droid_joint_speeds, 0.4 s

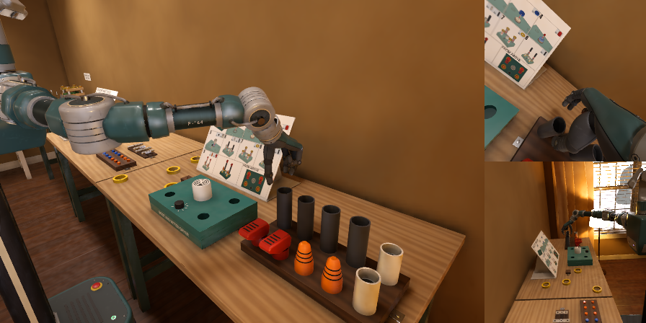R joints 72 80 -69 53 108 -60 -38, 514 -645 181, 0 1 -100, 100 7 1, 63, tips 15 8 124, 24 86 126, 6 86 125, -10 41 66, -22 38 59. Torso joints 611. Base. Camera -3 -1101 498, 60 70 -37, 74 -67 -5

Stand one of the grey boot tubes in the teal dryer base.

[0.13, -0.06, -0.23, -0.15, 0.05, 0.09, 0.04, 0.34, 0.000, 0.000, 0.000, 0.000, 0.000, 0.000, 0.000, 0.000, 0.000, 0.000, 0.000, 0.000, 0.000, 0.000, 0.000, -0.002, 0.000, 0.000, 0.000]
